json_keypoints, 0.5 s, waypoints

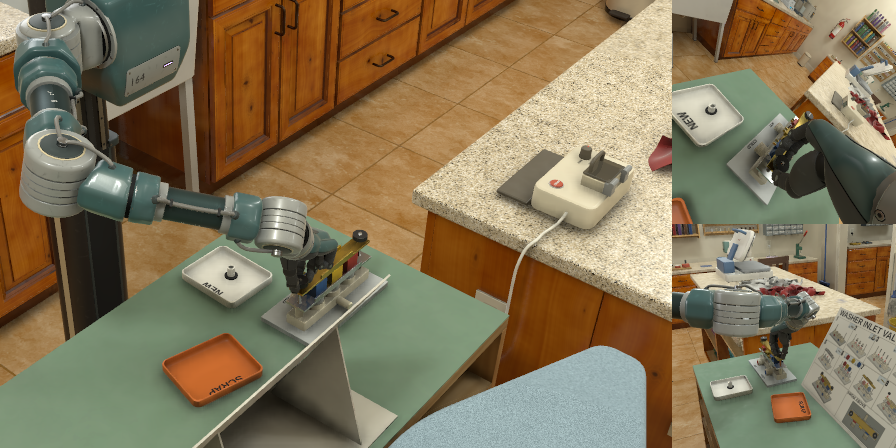R 538 -99 960, -2 4 -100, -22 98 4, 18, tips 15 30 124, 24 63 125, 6 63 125, -10 43 56, -22 41 51. Base. Camera 1312 -1155 2045, -45 67 -59, 81 59 5
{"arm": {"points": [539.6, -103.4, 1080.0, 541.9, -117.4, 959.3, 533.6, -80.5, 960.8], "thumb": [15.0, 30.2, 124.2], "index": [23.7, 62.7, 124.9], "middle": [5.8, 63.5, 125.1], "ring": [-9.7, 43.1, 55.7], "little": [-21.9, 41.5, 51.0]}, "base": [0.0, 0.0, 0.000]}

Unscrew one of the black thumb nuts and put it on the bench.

{"arm": {"points": [544.6, -98.2, 1079.7, 550.3, -99.4, 959.3, 527.5, -96.2, 960.4], "thumb": [15.9, 38.5, 122.3], "index": [23.3, 59.2, 124.4], "middle": [5.8, 59.4, 124.4], "ring": [-9.8, 43.3, 55.6], "little": [-21.4, 41.2, 51.4]}, "base": [0.0, -0.1, 0.000]}
